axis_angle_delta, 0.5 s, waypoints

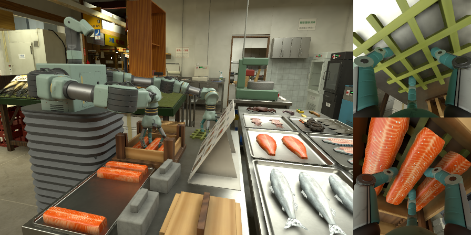R 402 13 55, 0 0 -100, -100 0 0, 59, tips 0 -41 147, 32 17 146, -31 18 146. L 646 398 15, 1 0 -100, -10 -100 0, 85, tips 0 50 147, 44 -25 147, -45 -25 146. Base. Camera 743 -902 427, -23 94 -24, 97 24 1

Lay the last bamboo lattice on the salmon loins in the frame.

right position: 0.0 0.0 0.0; thumb: 0.0 0.1 0.0; index: -0.1 -0.1 0.0; middle: 0.0 0.0 0.0
left position: 0.0 -0.2 -0.2; rotation: -0.43 -0.52 -0.74 0.1; gripper: 7.4; thumb: 0.0 -0.6 0.0; index: -0.8 0.5 -0.1; middle: 0.8 0.4 0.0
base: 0.0 0.0 0.0
